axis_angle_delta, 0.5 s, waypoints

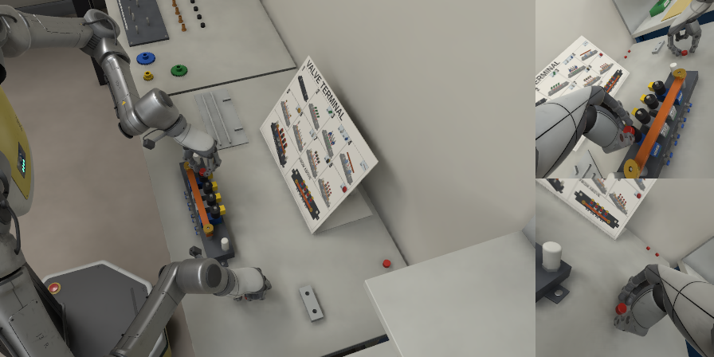R 527 -287 18, 0 0 -100, 100 1 0, 29, tips 15 28 134, 26 73 136, 7 73 135, -11 43 72. L 507 64 109, 0 0 -100, -86 50 0, 12, tips 16 -35 135, 25 -63 136, 6 -64 135, -11 -46 60. Base. Camera 380 -796 1221, 21 56 -80, 95 -32 2

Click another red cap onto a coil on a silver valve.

right position: 0.0 0.0 0.0; rotation: -0.05 0.46 -0.89 0.2; gripper: 1.6; thumb: 0.1 0.6 0.0; index: 0.0 -0.8 0.0; middle: 0.0 -0.6 0.0; ring: 0.0 0.0 0.0
left position: 0.0 0.0 0.2; rotation: -0.43 -0.90 0.02 0.5; gripper: 0.0; thumb: 0.1 -1.2 -0.4; index: -0.1 0.6 -0.2; middle: 0.0 0.4 -0.2; ring: 0.0 0.1 0.1
base: 0.0 0.0 0.0
